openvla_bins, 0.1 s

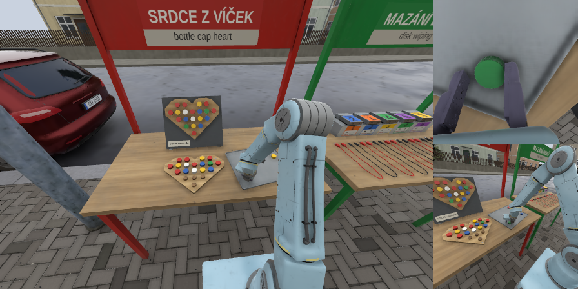R 185 186 791, 22 58 78, 77 38 -51, 42. Base. Camera 658, 0 -79 -62

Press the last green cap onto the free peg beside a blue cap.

128 128 128 128 128 128 5 128 128 128
